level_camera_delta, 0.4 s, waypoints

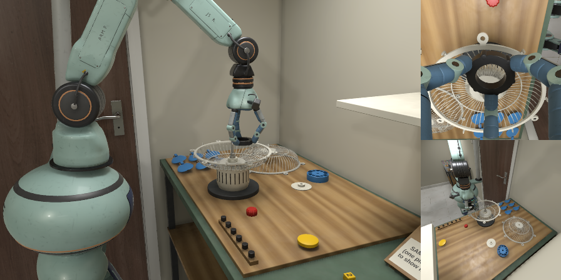R 87 272 990, -1 100 -1, -98 0 21, 48, tips 0 -31 146, 27 15 146, -28 17 146. Base. Camera 494, -1 27 96, 100 3 0

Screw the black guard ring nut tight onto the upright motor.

R474510613501451501485t500523491i472483485m528483486 B500500500
